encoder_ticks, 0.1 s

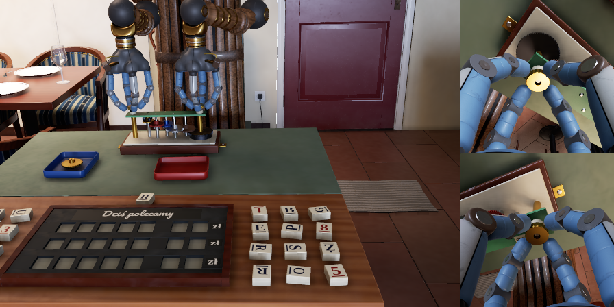R joints 46 -10 -46 110 -7 -103 156, 482 -198 905, 0 0 -100, -93 -36 0, 29, tips 0 -24 179, 26 0 179, 0 25 179, -25 0 179. L joints -13 2 -16 101 0 -103 -161, 495 16 904, 0 1 -100, 98 -18 0, 29, tips 0 24 179, 26 0 179, 0 -25 179, -25 0 179. Torso joints 601. Base. Camera 2003 87 1337, -93 1 -37, 3 100 -3
2574,1934,1527,3304,1966,876,3826,29,0,-24,179,26,0,179,0,25,179,-25,0,179,1901,2073,1860,3199,2050,875,216,29,0,24,179,26,0,179,0,-25,179,-25,0,179,601,0,0,2048

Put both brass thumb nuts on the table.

2574,1935,1526,3305,1966,875,3832,21,0,-19,179,20,0,179,0,20,179,-19,0,179,1901,2073,1860,3199,2050,875,211,22,0,23,178,21,0,179,0,-20,179,-20,0,179,601,0,0,2048
